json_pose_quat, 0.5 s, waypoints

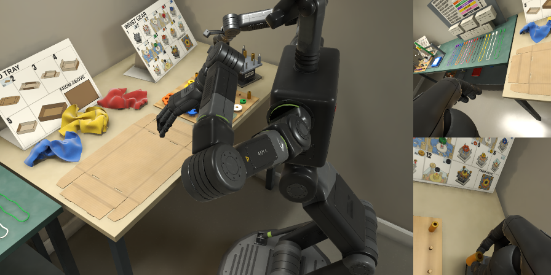R 398 -581 137, 0 -1 -100, 58 -81 1, 4, tips 15 33 124, 16 58 126, 7 45 65, -10 42 58, -21 41 53. L 277 239 387, 0 1 -100, -94 -34 0, 96, tips 15 12 123, 21 -106 124, 4 -106 125, -13 -107 122, -28 -104 102. Base. Camera -34 1056 1069, 23 -74 -64, -96 -27 -3
{"right": {"position": [0.398, -0.581, 0.137], "rotation": [0.005, 0.953, 0.304, -0.002], "gripper": 0.004, "thumb": [0.015, 0.033, 0.124], "index": [0.016, 0.058, 0.126], "middle": [0.007, 0.045, 0.065], "ring": [-0.010, 0.042, 0.058], "little": [-0.021, 0.041, 0.053]}, "left": {"position": [0.277, 0.239, 0.387], "rotation": [0.002, -0.819, 0.574, 0.002], "gripper": 0.096, "thumb": [0.015, 0.012, 0.123], "index": [0.021, -0.106, 0.124], "middle": [0.004, -0.106, 0.125], "ring": [-0.013, -0.107, 0.122], "little": [-0.028, -0.104, 0.102]}, "base": [0.000, 0.000, 0.000]}

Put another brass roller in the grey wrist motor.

{"right": {"position": [0.285, -0.625, 0.163], "rotation": [0.002, 0.953, 0.304, -0.003], "gripper": 0.000, "thumb": [0.017, 0.048, 0.119], "index": [0.018, 0.044, 0.120], "middle": [0.007, 0.045, 0.063], "ring": [-0.010, 0.043, 0.056], "little": [-0.021, 0.042, 0.052]}, "left": {"position": [0.276, 0.239, 0.387]}}
